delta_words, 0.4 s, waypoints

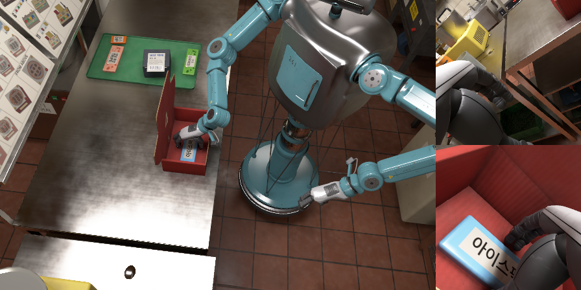R -58 1246 796, 0 100 0, -99 0 11, 73, tips 15 3 124, 21 90 125, 4 91 125. L 365 1123 499, -14 99 -3, 97 14 22, 60, tips 15 -9 125, 21 -84 125, 4 -85 125. Base. Camera 2115, 4 84 54, 100 -4 0

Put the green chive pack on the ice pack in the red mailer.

R right 2 up 86 away 13 ccw 1 open 1t500500500i500500500m500500501 L right 0 open 1t500500500i500500500m500500500 B500501500
